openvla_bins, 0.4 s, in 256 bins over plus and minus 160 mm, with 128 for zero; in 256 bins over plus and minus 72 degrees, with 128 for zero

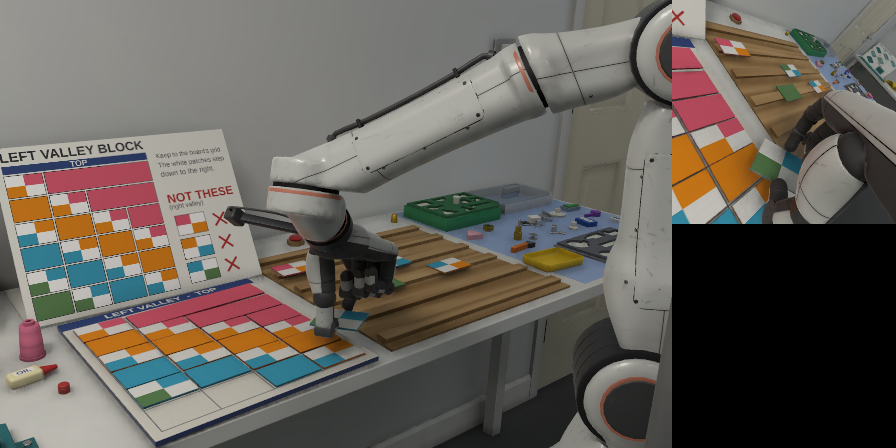R 9 145 992, 4 93 37, 40 -36 84, 27, tips 23 32 155, 24 97 156, 9 63 91, -14 60 81, -31 58 74. Base. Camera 479, 2 -95 -30

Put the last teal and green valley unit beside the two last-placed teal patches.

75 147 77 132 76 112 21 128 128 128 128 128 128 128 128 128 128 128 128 128 128 128 128 128 128
